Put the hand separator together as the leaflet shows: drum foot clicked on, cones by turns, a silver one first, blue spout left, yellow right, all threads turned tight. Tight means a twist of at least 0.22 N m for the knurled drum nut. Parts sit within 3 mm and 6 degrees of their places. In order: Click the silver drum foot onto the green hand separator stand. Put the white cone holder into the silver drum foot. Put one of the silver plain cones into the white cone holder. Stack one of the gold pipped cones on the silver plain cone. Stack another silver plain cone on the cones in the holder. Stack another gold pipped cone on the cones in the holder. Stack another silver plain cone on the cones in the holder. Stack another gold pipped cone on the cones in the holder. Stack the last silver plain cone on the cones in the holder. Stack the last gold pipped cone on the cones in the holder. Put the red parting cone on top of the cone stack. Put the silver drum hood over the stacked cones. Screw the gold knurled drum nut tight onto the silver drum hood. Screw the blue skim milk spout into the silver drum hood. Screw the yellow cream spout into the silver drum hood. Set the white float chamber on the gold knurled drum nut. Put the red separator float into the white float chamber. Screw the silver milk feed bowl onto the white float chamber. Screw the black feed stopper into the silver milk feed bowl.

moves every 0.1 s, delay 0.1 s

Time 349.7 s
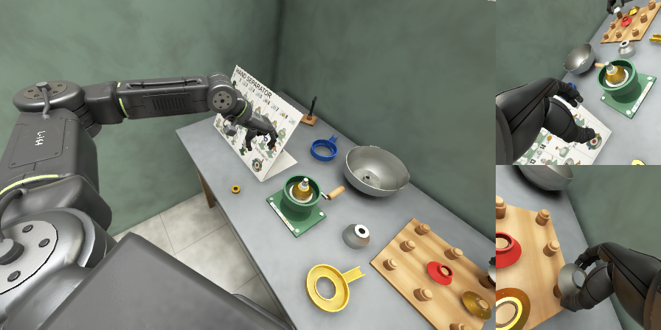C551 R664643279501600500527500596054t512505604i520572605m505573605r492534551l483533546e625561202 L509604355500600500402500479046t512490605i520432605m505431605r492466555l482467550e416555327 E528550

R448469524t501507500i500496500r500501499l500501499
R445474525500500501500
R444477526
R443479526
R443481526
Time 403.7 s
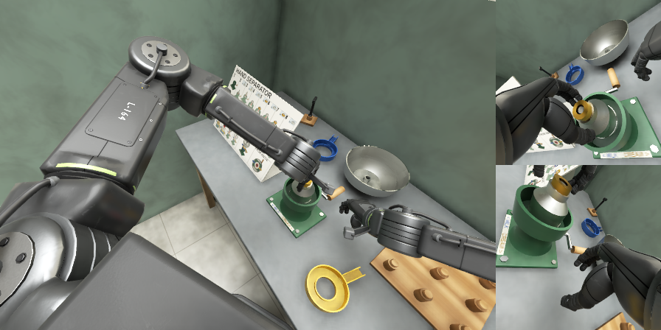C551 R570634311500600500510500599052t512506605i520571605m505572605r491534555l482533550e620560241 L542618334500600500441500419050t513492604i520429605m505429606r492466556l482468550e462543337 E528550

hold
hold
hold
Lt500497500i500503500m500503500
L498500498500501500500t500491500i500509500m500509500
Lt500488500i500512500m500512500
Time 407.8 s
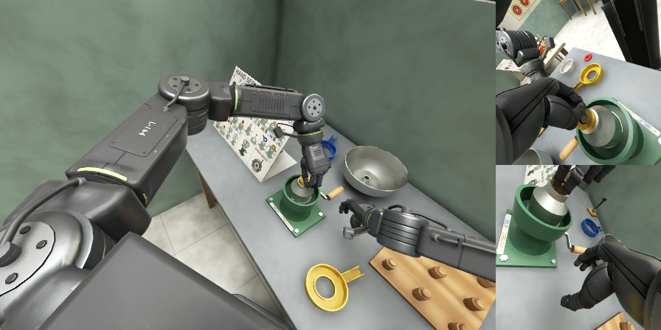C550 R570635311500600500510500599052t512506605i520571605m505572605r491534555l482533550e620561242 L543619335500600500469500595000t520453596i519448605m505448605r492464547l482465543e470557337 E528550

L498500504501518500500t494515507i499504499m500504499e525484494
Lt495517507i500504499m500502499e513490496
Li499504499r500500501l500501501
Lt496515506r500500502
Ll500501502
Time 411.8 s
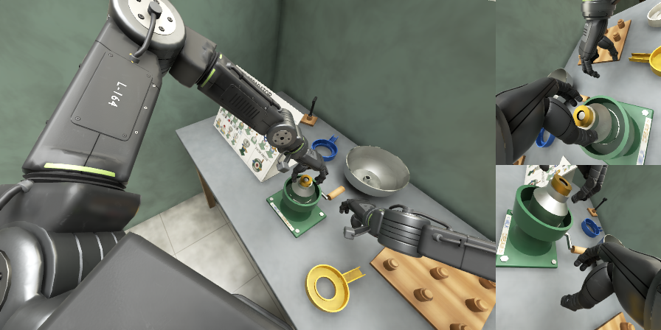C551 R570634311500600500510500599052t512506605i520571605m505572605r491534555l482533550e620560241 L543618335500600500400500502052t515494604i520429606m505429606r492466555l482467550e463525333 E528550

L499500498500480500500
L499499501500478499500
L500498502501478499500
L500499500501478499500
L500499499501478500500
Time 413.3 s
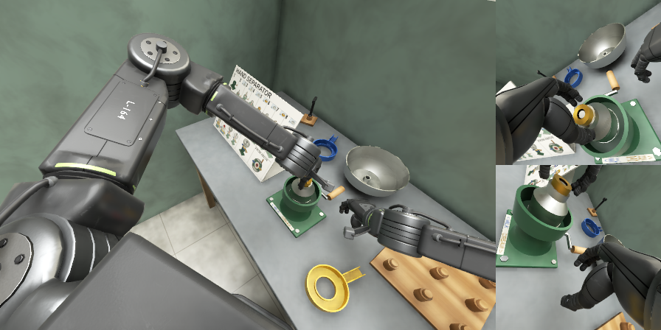C551 R570634311500600500510500599052t512506605i520571605m505572605r491534555l482533550e620560241 L543618335500600500439500420050t513492604i520429606m505429606r492466555l482467550e462541337 E528550

hold
L499500499500500500500
hold
Lt500497500i500502500m500503500
L499500500499500500500t500491500i500508500m500509500
L499500500499501500500t500488500i500511500m500512500
Lt500489500i500512500m500513500
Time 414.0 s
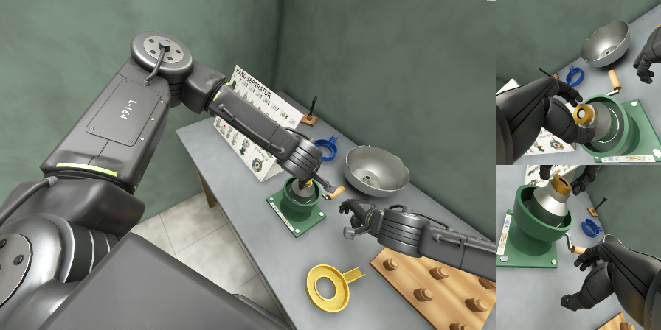C551 R570634311500600500510500599052t512506605i520571605m505572605r491534555l482533550e620560241 L542618335500600500441500419045t513489604i520432606m505432606r492466555l482467550e463541337 E528550

Lt500490500i500513500m500509500
Lt500499500i500503500m500503499
L498499498500501500500t501486496i499508497m500509496r500500499l501500498
L498500498500509500500t503472489i498514495m499515493r500500497
L498500498500518500500t504466484i497519493m499519491
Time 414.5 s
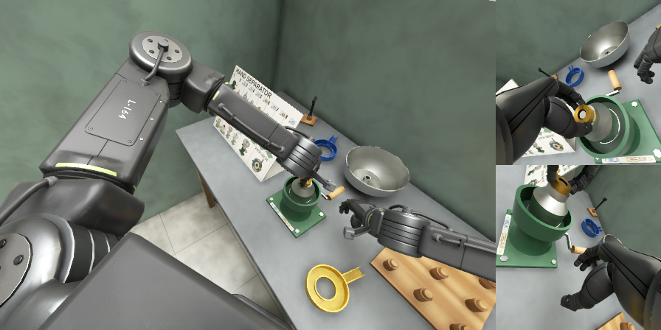C551 R570634311500600500510500599052t512506605i520571605m505572605r491534555l482533550e620560241 L542618335500600500440500420028t513480605i520440606m505439606r492466555l482467550e462541337 E528550

L498499499500525500500t503467485l500500498
L498499499500527500500t502466485i498522493m500521492r500500498l500500498
L499499499500528500500t499467485r500500498e489491499
L500499498500527500500m500519492r500500498l501500498
L500499497500522500500t494467484m500518492r500500498
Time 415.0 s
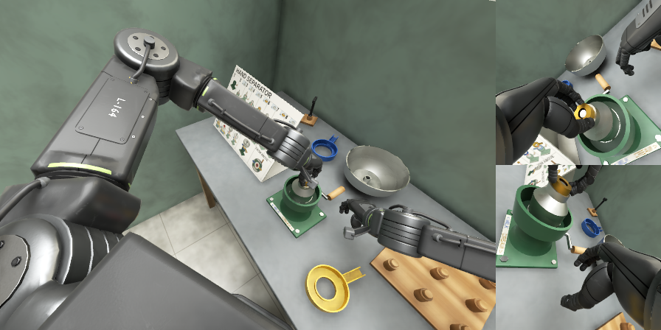C551 R570634311500600500510500599052t512506605i520571605m505572605r491534555l482533550e620560240 L542618336500600500417500444024t521478604i520440606m504442605r492466551l482467547e457539337 E528550

L499499498500497500500
Lt490467484r500500498l500500498
hold
hold
Lt491467484i496520493m502519492r499499499l500499499
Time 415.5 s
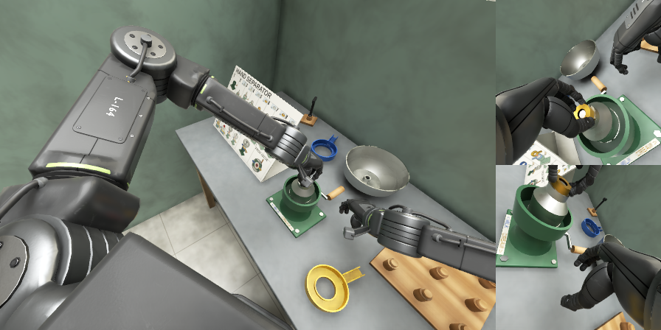C551 R570634311500600500510500599052t512506605i520571605m505572605r491534555l482533550e620560241 L542618336499600500414500449023t520477604i522441605m503442605r492466549l482467544e456539337 E528550

L499499500500501500500
L499499499500505500500
L499499499500510500500t489467484r500499499l500499499
L499499499500499500500
hold
Lt488466483r500499499
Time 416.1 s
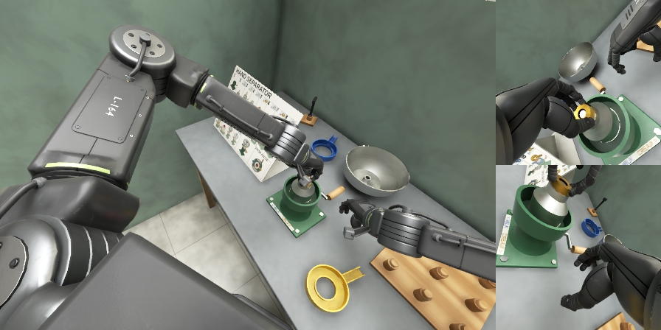C551 R570634311500600500510500599052t512506605i520571605m505572605r491534555l482533550e620560241 L542618336499600500412500452024t520478604i522441605m504441606r491465547l482465543e456539337 E528550

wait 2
Lt492471487i496515495m500516493
L499500500500501500500t495489497i498506499m500506498
Lt500501500i500499500m500499500
L498498500t500501500i501499500
L498489500t500501500i501498500m501498500
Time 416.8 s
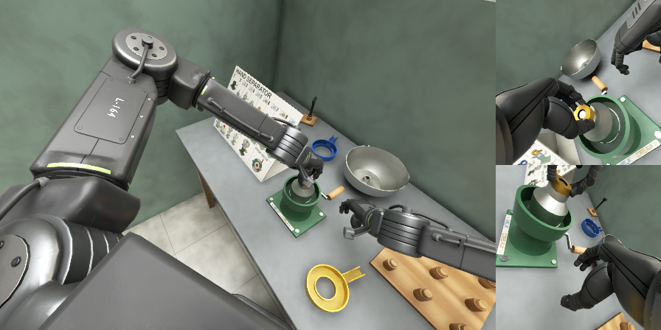C551 R570634311500600500510500599052t512506605i520571605m505572605r491534555l482533550e620560241 L543618336499600500415500448027t519480604i522440606m504440606r492464547l482465542e456540337 E528550

L497479500500500500500t499502500i500498500m500498500
L490466501500497500500t498505500i500496500m500495500r500501501l500500501e487476495
L480459502500494500500t497510500i499491499m500491499r500501503l501502502e476473493
L466459504500492500500t496509500i498493499m501493499r500503504l500501503e463474490
L456463506500492500500t496505500i498496500r500501505l501502504e452482488
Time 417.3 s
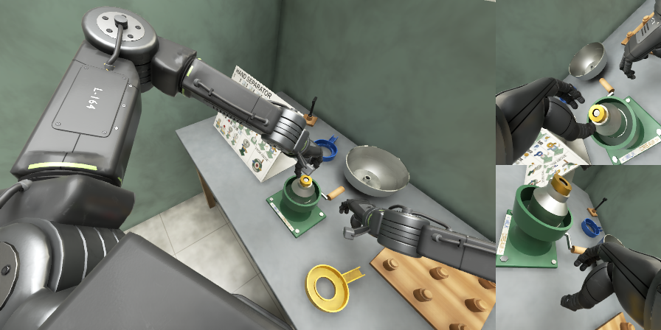C551 R570634311500600500510500599052t512506605i520571605m505572605r491534555l482533550e620560241 L538606337500600500417500444041t517487604i522434605m505433606r492465548l482466544e451533335 E528550

L450471507499492500500t497502500m500499500l500501505e447488485
L450477507499492500500t498500500r500500502e447495484
L458484506499494500500r500500502e457499485
L469489504500495501500t499500500m500501500e468504489
L483494502r500500502l500500501e482507495
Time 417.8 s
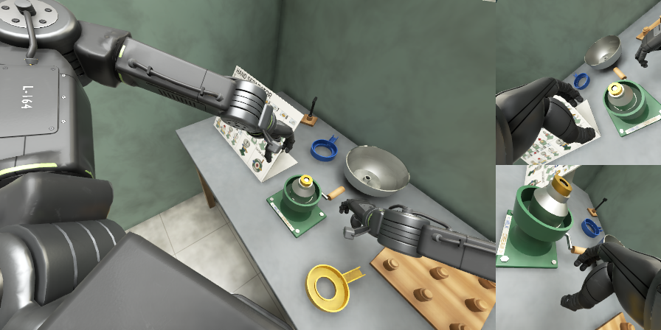C551 R571634311500600500510500599052t512506605i520571605m505572605r491534555l482533550e620560241 L518595340501600500424501435047t513490604i520431606m505431605r492466553l482468549e429528329 E528550

L493497500r500500502e493504498
hold
L500500499500500500500
hold
hold
B506501504
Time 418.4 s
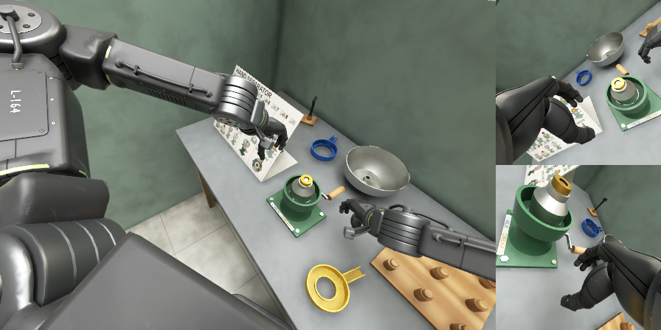C551 R570634311500600500510500599052t512506605i520571605m505572605r491534555l482533550e620560241 L515593341500600500425500434046t513490604i520431606m505431605r492466555l482468550e424529327 E528550

B517503511
B529505518
L500502504 B538507524
B545509528
B549509530
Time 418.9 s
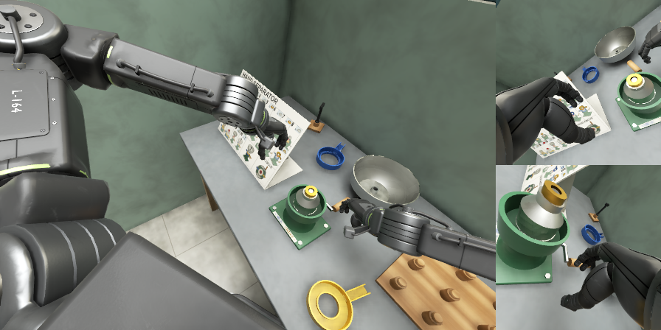C550 R571634312500600500510500599052t512506605i520571605m505572605r491534555l482533550e620560242 L515593341500600500425500434046t513490604i520431606m505431605r492466555l482468550e425529329 E528550

B549509531
B547509530
B541508526
B533506521
B522504514
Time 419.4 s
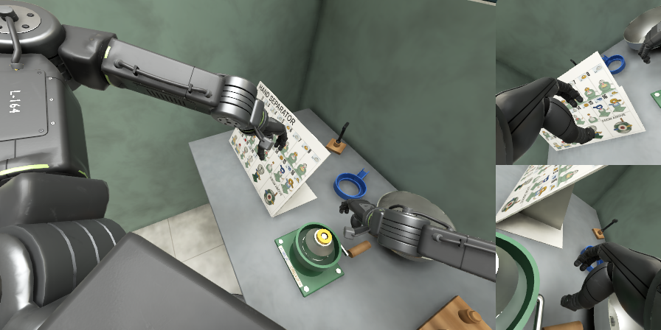C551 R570634310500600500510500599052t512506605i520571605m505572605r491534555l482533550e620560240 L515594340500600500425500434046t513490604i520431606m505431605r492466555l482468550e424529326 E528550

B511502507
hold
hold
hold
hold
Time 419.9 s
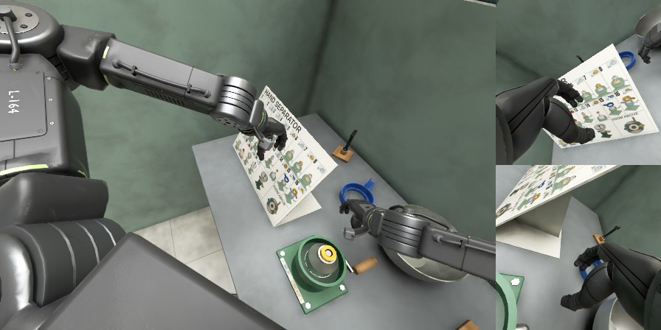C551 R570633311500600500510500599052t512506605i520571605m505572605r491534555l482533550e620560241 L515593340500600500425500434046t513490604i520431606m505431605r492466555l482468550e424529327 E528550

hold
hold
hold
hold
hold
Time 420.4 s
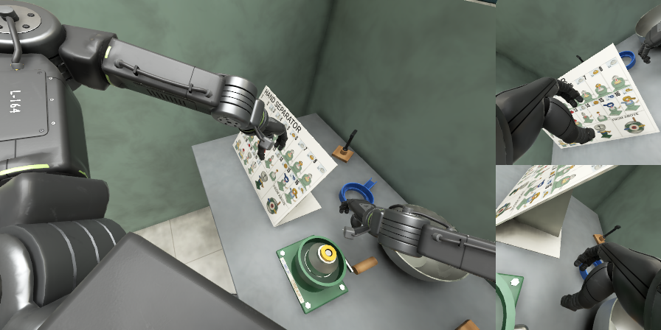C551 R570634311500600500510500599052t512506605i520571605m505572605r491534555l482533550e620560241 L515593340500600500425500434046t513490604i520431606m505431605r492466555l482468550e424529327 E528550

hold
hold
Rt500498500i500505499m500501499
Rt500486499i499517496m500510498r500500508l501499503
Rt500473493i498529490m499524494r498515532l500503520
Rt500468487i497530488m498531490r496549541l496527537
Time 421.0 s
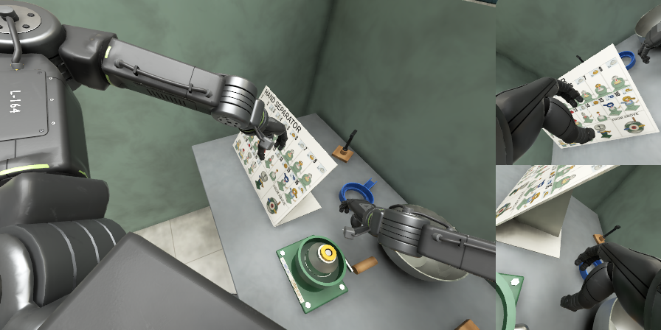C551 R570634311500600500510500599059t512504605i520577604m505574605r491534557l482533550e620560241 L515593341500600500425500434046t513490604i520431606m505431605r492466555l482468550e424529327 E528550

Rt500475486i498524488m498529488r496572525l491561526
Rt501486489m499518490r499559505l491567504
Rr502531493l494547487
Rr502515492l500521485
Rt500501501i500496502m500499501r501504499l502505495
